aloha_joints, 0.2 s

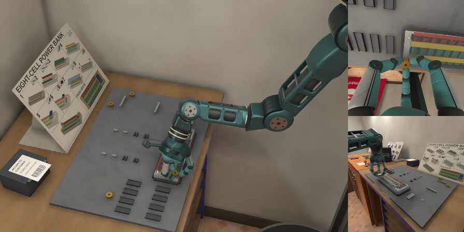R joints -16 20 80 31 -76 126, 500 181 59, 0 -1 -100, -36 -93 1, 21, tips 0 -19 153, 16 9 152, -16 9 152. Torso joints 833. Base. Camera 182 1149 1267, 23 -69 -68, -95 -31 0
[-0.287, 0.348, 1.399, 0.549, -1.326, 2.202, 0.14, 0.000, -0.019, 0.153, 0.016, 0.009, 0.152, -0.016, 0.009, 0.152, 0.833, 0.000, 0.000, 0.000]

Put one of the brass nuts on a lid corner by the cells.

[-0.255, 0.465, 1.206, 0.693, -1.602, 1.696, 0.17, 0.000, -0.021, 0.153, 0.017, 0.010, 0.152, -0.018, 0.010, 0.152, 0.833, 0.000, 0.000, 0.000]
